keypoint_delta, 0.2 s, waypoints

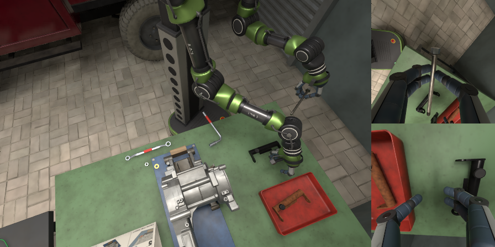R 378 828 188, 1 100 -7, -38 6 92, 42, tips 0 -30 145, 12 29 146, -12 29 147. L 527 731 492, 11 99 -9, 75 -14 -64, 4, tips 0 10 143, 12 -11 145, -12 -11 145. Base. Camera 1682, -4 90 44, 100 5 0

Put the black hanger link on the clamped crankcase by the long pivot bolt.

R473513594497500503507500497t500500500i500499500m500500500 L502500499494501504500499499t500480489i500518491m500519491 B500500500
